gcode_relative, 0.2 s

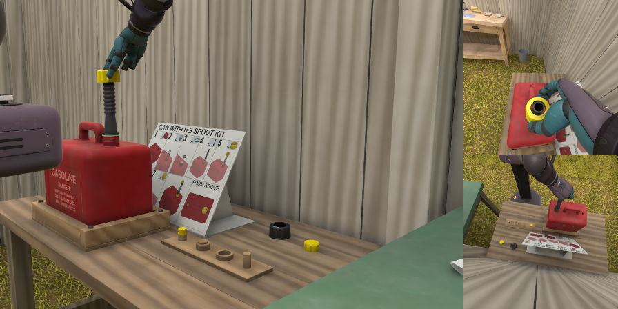R 549 327 420, -38 24 -89, 57 82 -2, 50, tips 15 11 124, 24 75 126, 6 76 125, -10 43 56, -22 42 51. Base. Camera -177 -590 390, 80 58 -16, 59 -81 0

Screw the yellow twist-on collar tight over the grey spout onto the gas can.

G91 G1 X-0.2 Y0.1 Z-27.7 A0.0 B0.0 C0.0 S34.7
